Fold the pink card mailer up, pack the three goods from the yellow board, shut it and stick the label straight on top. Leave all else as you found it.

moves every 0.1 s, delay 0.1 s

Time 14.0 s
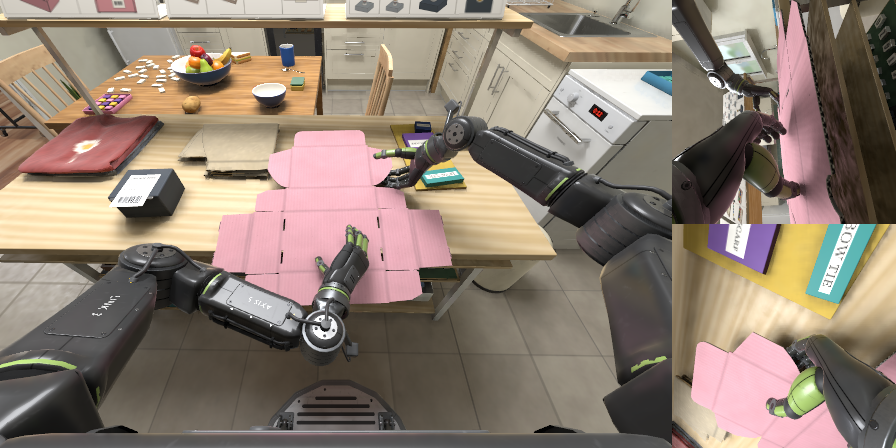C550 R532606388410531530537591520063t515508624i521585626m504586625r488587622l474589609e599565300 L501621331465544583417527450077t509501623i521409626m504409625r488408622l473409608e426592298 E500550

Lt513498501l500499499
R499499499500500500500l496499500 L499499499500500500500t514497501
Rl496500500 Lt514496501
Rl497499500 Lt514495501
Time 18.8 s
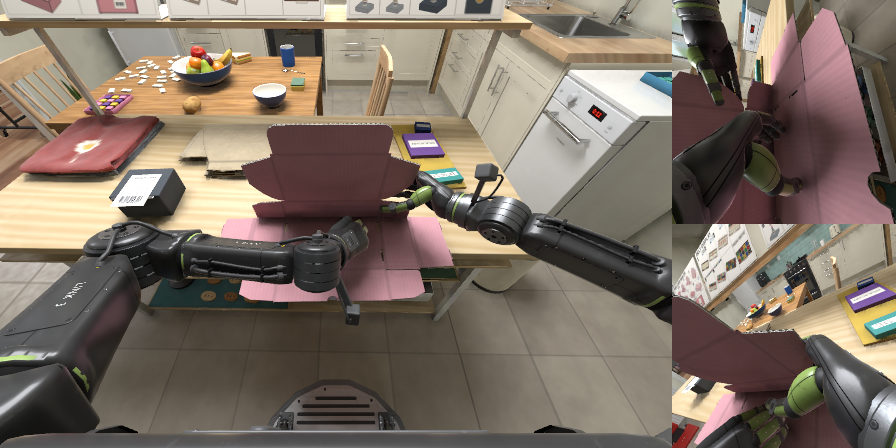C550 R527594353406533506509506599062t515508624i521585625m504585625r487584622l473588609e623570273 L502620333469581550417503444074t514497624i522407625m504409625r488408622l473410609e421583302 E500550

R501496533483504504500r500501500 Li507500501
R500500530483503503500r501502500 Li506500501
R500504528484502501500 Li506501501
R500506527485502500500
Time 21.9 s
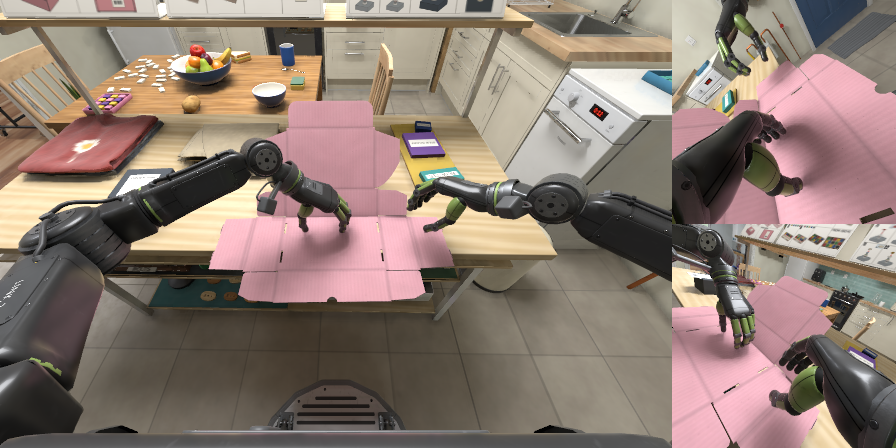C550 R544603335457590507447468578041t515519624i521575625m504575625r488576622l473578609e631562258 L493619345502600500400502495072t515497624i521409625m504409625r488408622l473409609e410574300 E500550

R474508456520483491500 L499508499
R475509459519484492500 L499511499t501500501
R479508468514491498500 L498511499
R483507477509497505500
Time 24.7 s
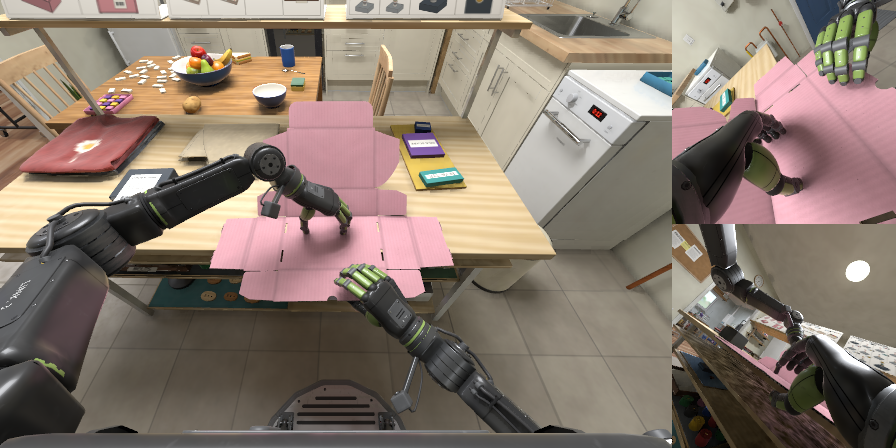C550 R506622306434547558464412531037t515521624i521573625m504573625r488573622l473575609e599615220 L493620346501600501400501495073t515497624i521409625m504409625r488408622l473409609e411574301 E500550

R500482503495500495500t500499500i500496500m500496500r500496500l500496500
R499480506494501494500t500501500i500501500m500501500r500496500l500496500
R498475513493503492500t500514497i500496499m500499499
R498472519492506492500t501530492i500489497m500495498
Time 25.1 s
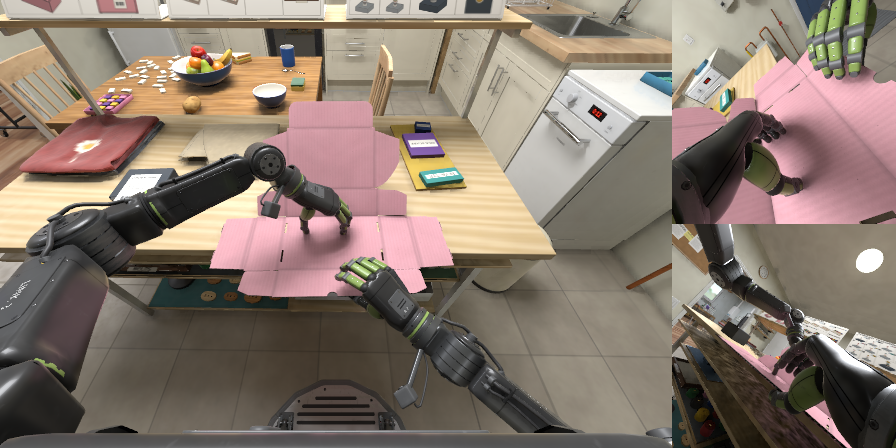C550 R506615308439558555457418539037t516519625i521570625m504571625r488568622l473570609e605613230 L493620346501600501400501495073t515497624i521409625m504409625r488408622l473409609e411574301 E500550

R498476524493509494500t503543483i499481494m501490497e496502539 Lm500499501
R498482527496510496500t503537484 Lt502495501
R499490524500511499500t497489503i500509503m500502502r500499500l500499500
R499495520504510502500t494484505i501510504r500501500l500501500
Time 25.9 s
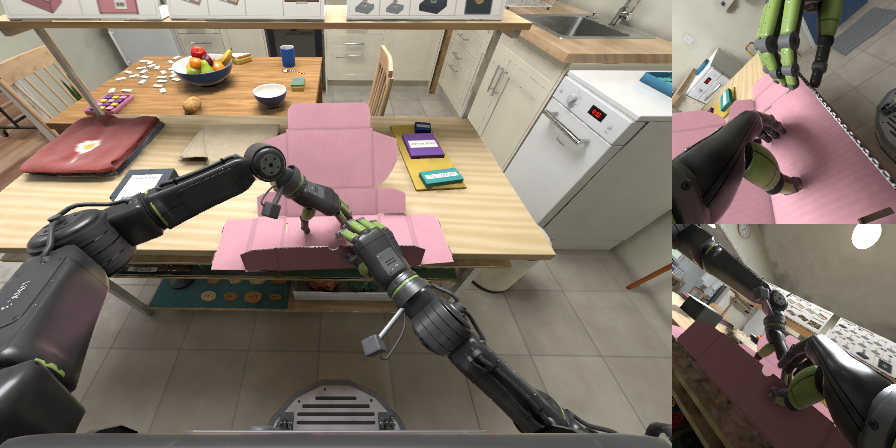C550 R506606325457561567468420551031t518521625i521569626m504567625r488568622l473570609e589623236 L493620346501600501400501495072t514496625i521409625m504408625r488408622l473409609e411575301 E500550

R502511515507509503500t492500500 Lt503497500
R502510511505506501500t493502499 Lt504497500
R501503501500499499500t493503499 Lm501502500
R500497493496493497500t495503499
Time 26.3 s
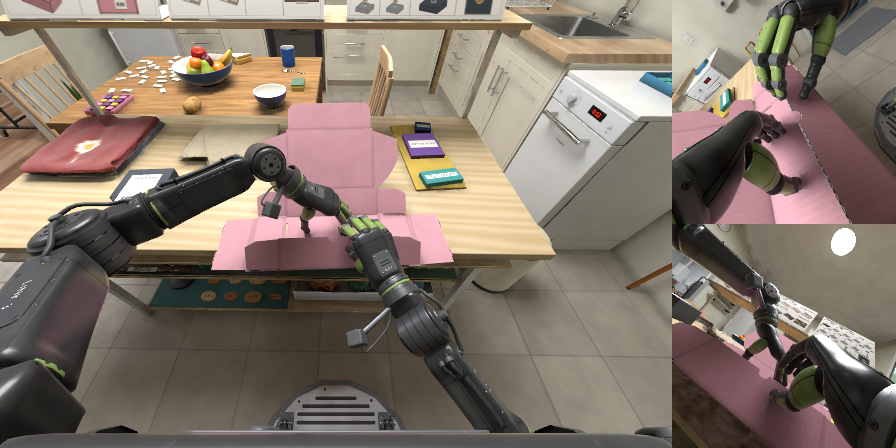C550 R506608329461554575475416548030t514522625i521568625m504567625r488568622l473570609e582626230 L493620346501600502400501495072t514496624i521409625m504407625r488408622l473409609e411575301 E500550

R500495489495490496500 Lt504498500
R500496487495489496500t499502499 Lt504498501m500503500
R500499485496488497500
R500503482497487498500t501502500
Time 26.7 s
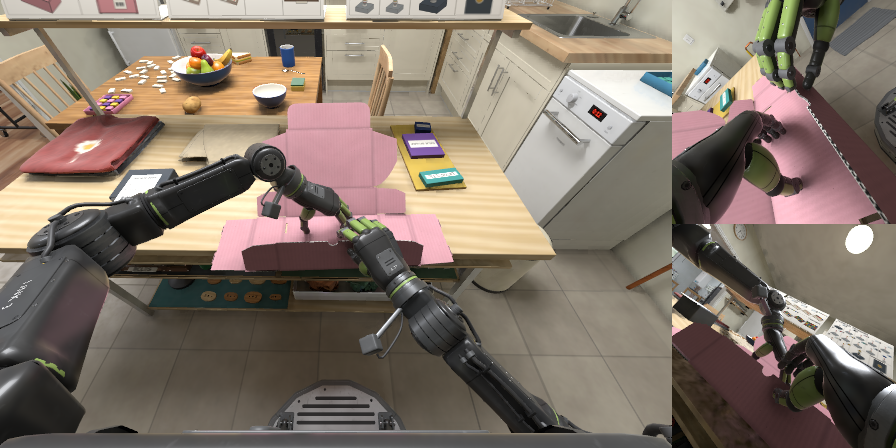C550 R506606323454561564464421550027t511525624i521568625m504567625r488568622l473570609e597619239 L493620346501600501400501495073t515497624i521409625m505409625r488408622l473409609e411575301 E500550

R499504481498487498500
R501502481499487498500t502502500 Lm499501501
R508498484499487499500t502501500
R514494488499488500500t503500500 Lt504497501
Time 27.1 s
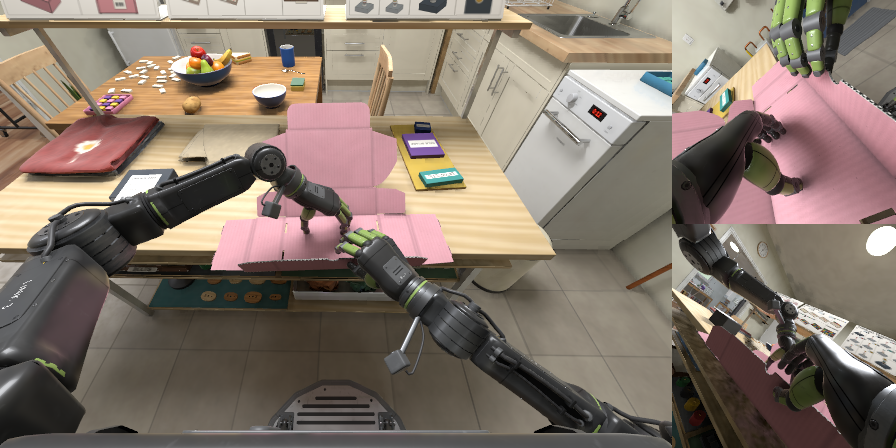C550 R506607314445564553453423544025t513527624i521568625m504567625r488568622l473570609e611608242 L493620346501600501400501495073t515497624i521409625m504409625r488408622l473409609e411574301 E500550

R516491489500488500500
R515492490500490500500
R508496495499494500500
Lt505497500
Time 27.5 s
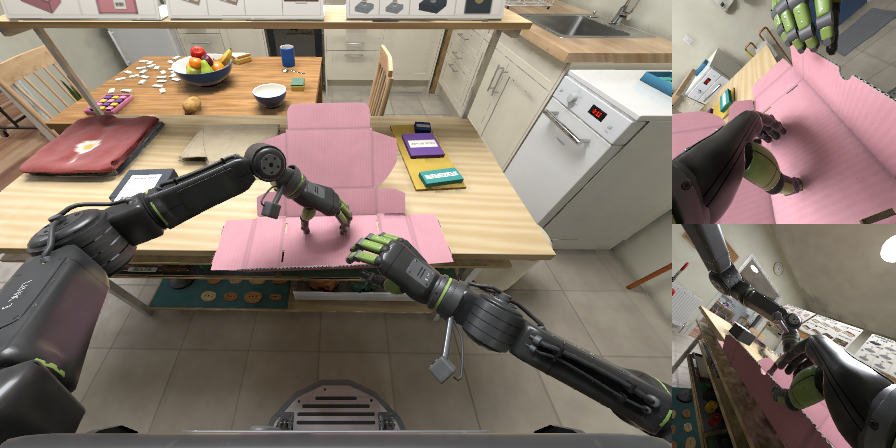C550 R513604309437564544447423537026t515526624i521568625m504567625r488568622l473570609e622594244 L493620346501600501400501496073t514497625i521409625m504410625r488408622l473409609e410575301 E500550

R499500501
hold
R505497500498501499500t500505500i500496500m500496500r500495500l500495500
R522491500490502498500
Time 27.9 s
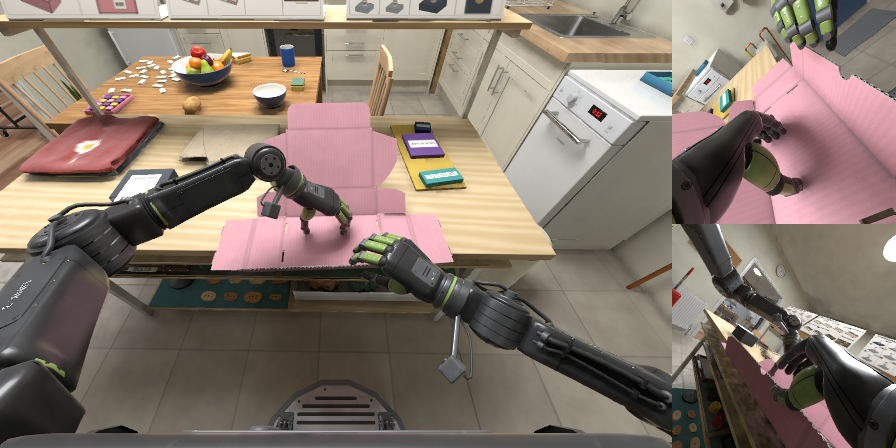C550 R513604309437565543447424537026t515527624i521568625m504567625r488568622l473570609e623592244 L493620346501600501400501496073t515497624i521409625m504410625r488408622l473409609e411575301 E500550

R536487500483503497500t500505500i500496500m500496500r500495500l500495500
R536487500483503496500t500504500i500495500m500496500r500496500l500496500 Lm499500500
R531489500485502497500t500501500i500499500m500501500 Lt505496501
R526491500487502498500t501511496i500494498m500497499
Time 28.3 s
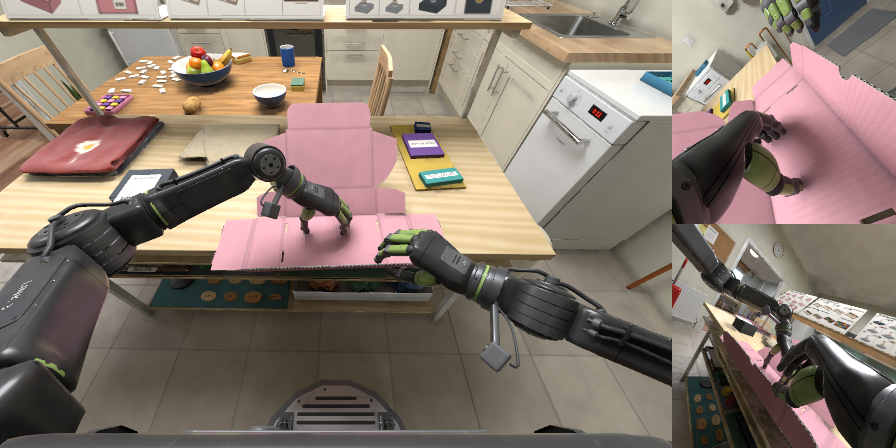C550 R527599308442575530445436554014t515533624i521562625m504561625r488561622l472563609e633566243 L493620346501600501400501496073t515498624i521409625m504410625r488408622l473409609e410575301 E500550

R520497501488505500500t500505499i500497500m500499500
R514503501489507502500t501514496i500493498m500495499 Lm500499500
R511507501489509504500t502519492i499489496m500494498
R510507501489509505500t500498501i500499500m500499500e501487497 Le497504497
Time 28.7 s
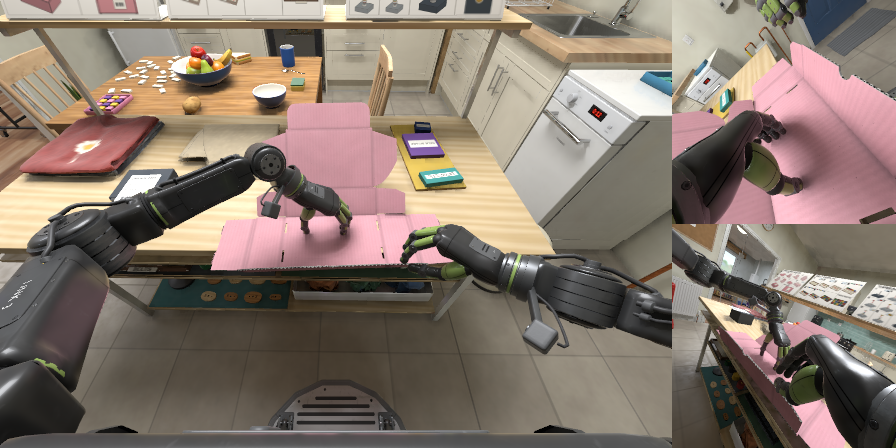C550 R536599308443579520451447569000t516544621i521556624m504559624r488560622l472562609e635554240 L493620346501600501400501496073t515497624i521409625m504409625r488408622l473409609e410575301 E500550

R513508501486511506500t499488504i500504502m500502502e499482497 Lt505496501
R519513502480516508500e501479495 Lm500500501
R523518501476519510500 Lt505497500
R525515501475520510500
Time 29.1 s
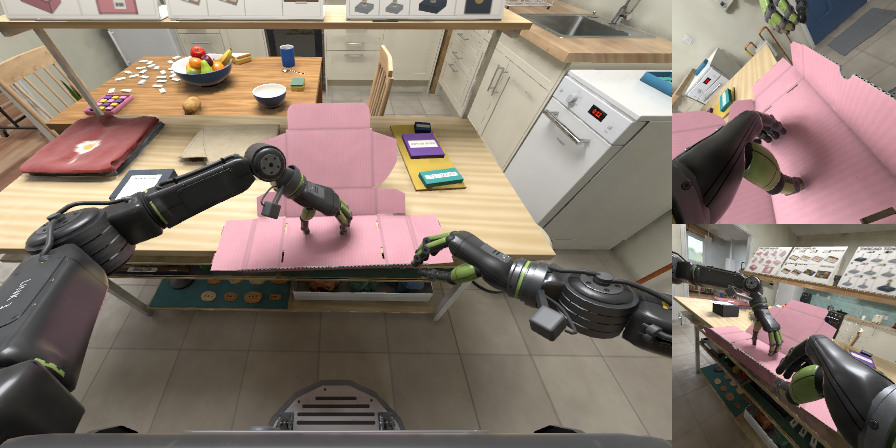C550 R543604308438578513471462588009t515535624i521559625m504559626r488560622l472562609e635547238 L493620346500600501400501495073t515497625i521409625m504409625r488408622l473409609e410574301 E500550

R525516500475519510500
R525517500475519509500
R514514502481515507500 Lm501501500
R493510503491507503500
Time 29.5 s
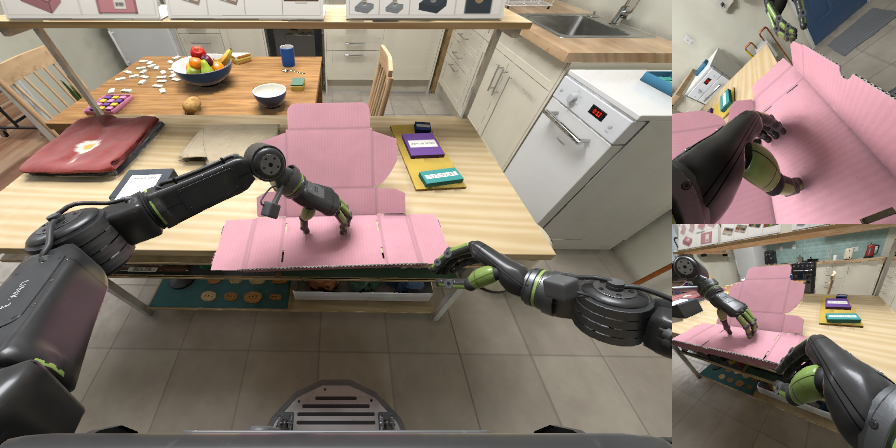C550 R554611308430572504501495600010t515534624i521559625m504559626r488560622l472562609e635541238 L493620346501600501400501496073t515497624i521409625m504409625r488408622l473409609e410574301 E500550

R479508504
R477507505500501499500
R483506509500500499500 Lm500501501
R491503518499496499500e494550500
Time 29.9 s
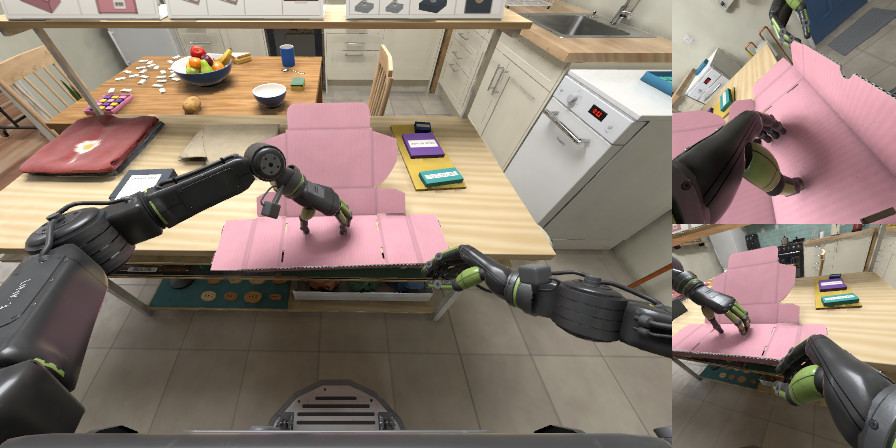C550 R546614310429571504505500600010t515534624i521559625m504559626r488560622l472562609e635559239 L493620346501600501400501495073t516497624i521409625m504409625r488408622l473409609e410574301 E500550

R496500527500493500500e493539508 Lt504496501
R494499531500490500500i500501500e490537517
R489499533500486500500e486539527
R481496530500483500500i500502500
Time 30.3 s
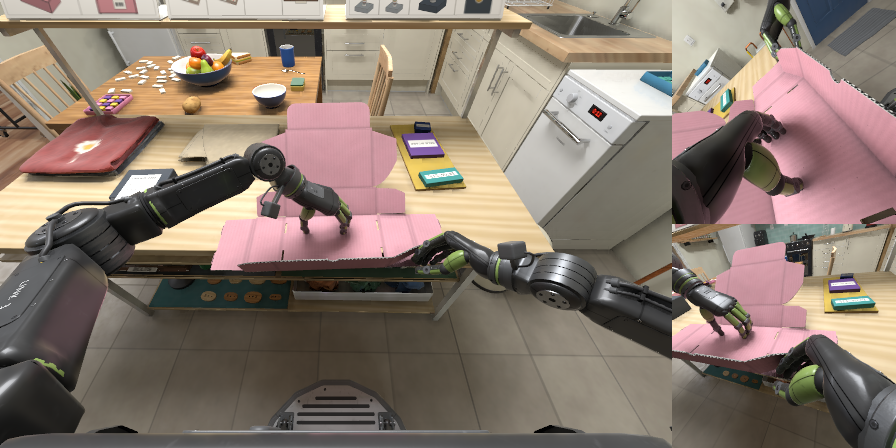C550 R544615321429571496494500600010t515534624i521559625m504559626r488560622l472562609e630576246 L493620346501600502400501495073t515497624i521409625m504409625r488408622l473409609e410574301 E500550

R474493523500483500500
R470492515500483500500 Lt504496501
R468494508501483500500i501502501
R469499503501486499500
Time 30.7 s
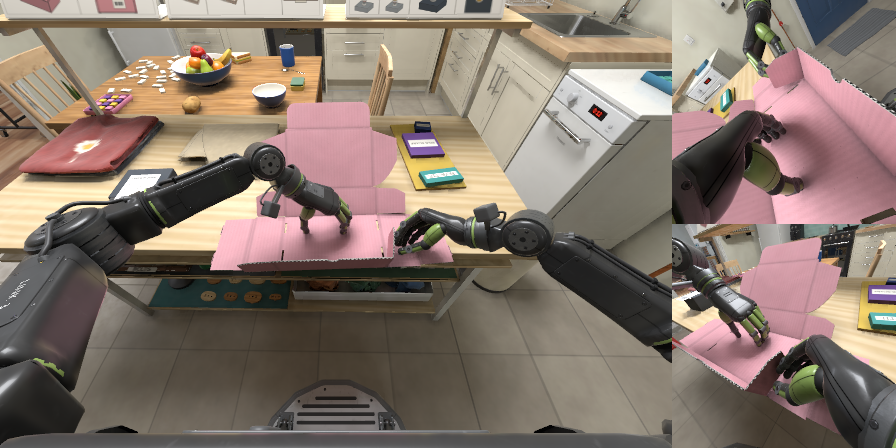C550 R533612329433570477468500595010t515534625i521559625m504559626r488560622l472562609e621588261 L493620346501600501400501495073t515497625i521409625m504409625r488408622l473409609e410574301 E500550

R471504500500488499500i501502501
R475505496500492500500 Lm500501500
R478504491i499500500
R494500492500501500500i499499500 Lt503496500
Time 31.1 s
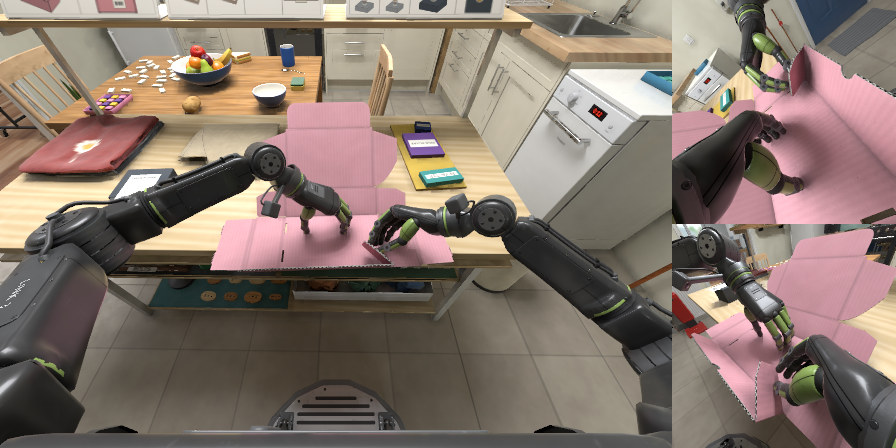C550 R522614328437571467454500589011t514534624i522561626m504559626r488560622l472562609e614593268 L493620346501600501400501495073t516497625i521409625m504409625r488408622l473409609e410574301 E500550

R518496499500505500500t501500500
R536493505500507500500
R541493507500507500500
R540492508500507500500 Lt503496501
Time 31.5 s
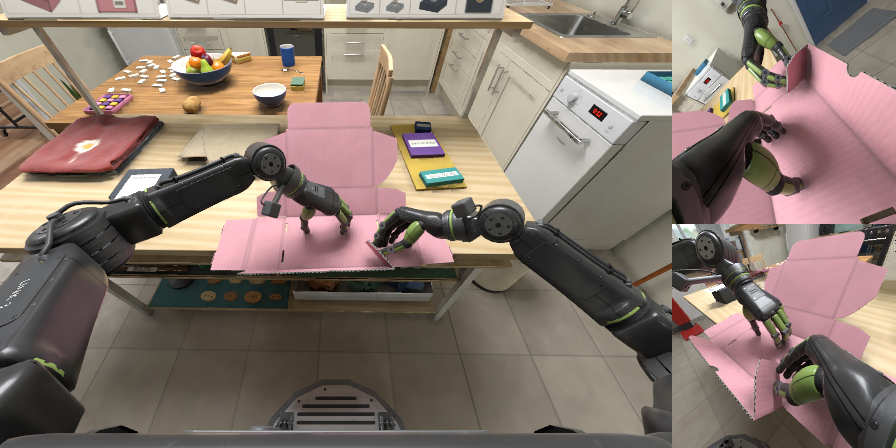C550 R530612328435571472460500592010t515534624i521560626m504559626r488560622l472562609e621588261 L493620346501600501400501495073t515497624i521409625m504409625r488408622l473409609e410574301 E500550

R540492508500507500500
R537493519500508500500
R532493538500510500500
R529493553500512500500 Lm501502500
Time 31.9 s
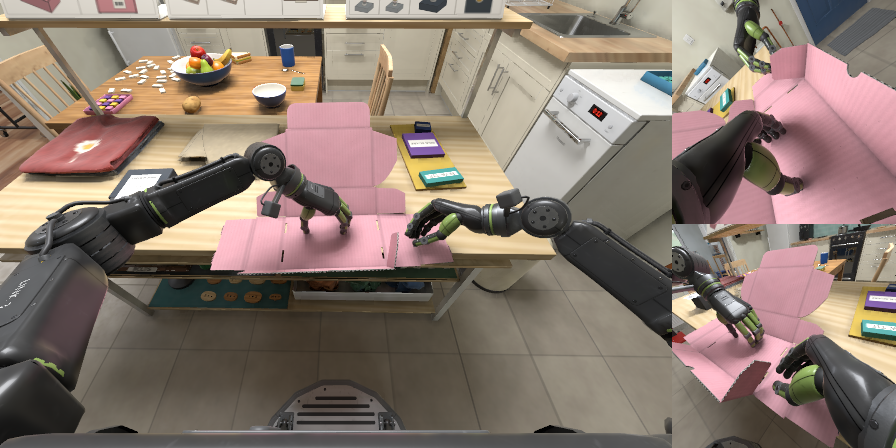C550 R547609336432571480472500596010t515534624i521560626m504559626r488560622l472562609e624584259 L493620346501600501400501495073t515497625i521409625m504409625r488408622l473409609e410574301 E500550

R529493557500513500500
R520496555500510500500
R504500553500505499500
R491504552
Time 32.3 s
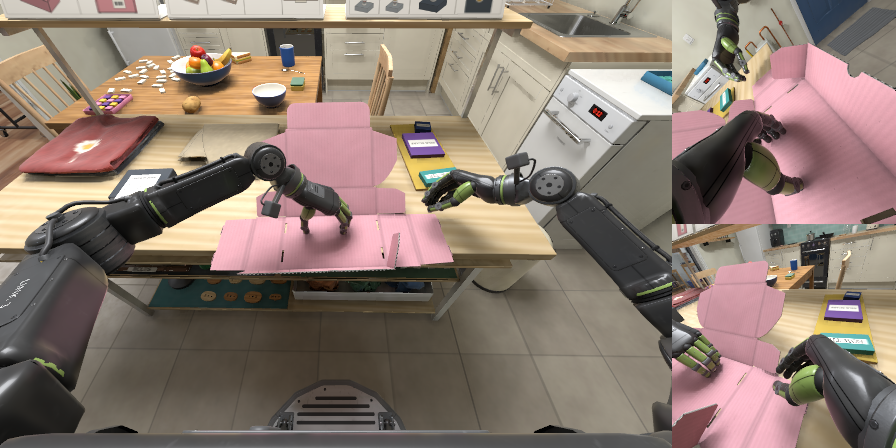C550 R557608360429570491487500599010t515534624i521560626m504559626r488560622l472562609e616587272 L493620346500600501400501495073t515498625i521409625m504410625r488408622l473409609e410574301 E500550

R487505551 Lm500501501
R483507539 Lt502495500
R477510517e483501516
R474514502
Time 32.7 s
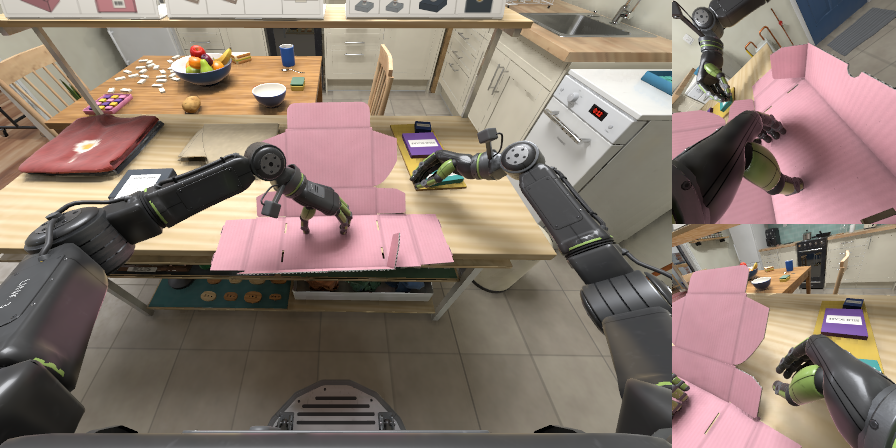C550 R552611379430570490487500599010t515534624i521560626m504559626r488560622l472562609e604587286 L493620346501600501400501495073t516497624i521409625m505409625r488408622l473409609e410574301 E500550

R473515498
R479509488500504500500
R492500470500509500500
R496496456500513500500
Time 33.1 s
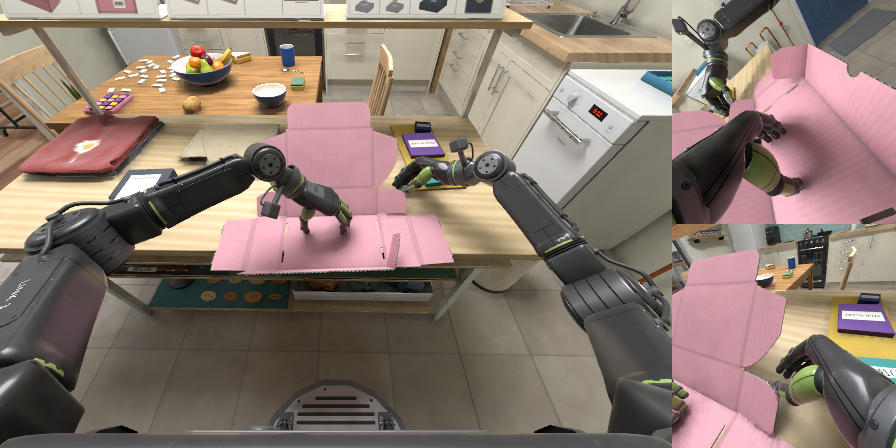C550 R543615376430571494491500600006t516538623i521560626m504559626r488560622l472562609e607590281 L493620346501600501400501495073t516497624i521409625m505409625r488408622l473409609e410574300 E500550

R489500452499515500500t498493502 Lt501495501
R481495462500518500500t498494501
R475490474500519500500 Lm499501500
R471489485500520500500
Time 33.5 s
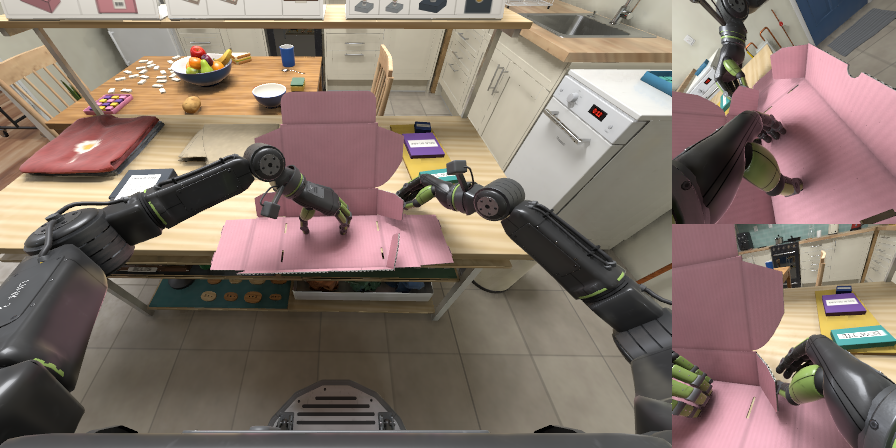C550 R538613359431571511515500599010t514534624i521560626m504559626r488560622l472562609e613593270 L493620346501600501400501495073t515498624i521409625m504410625r488408622l473409609e410574301 E500550

R469492491500520501500
R469498495500518501500t501498501 Lm500500501
R471504498499514500500 Lt503494501
R474507501499510500500t502499500
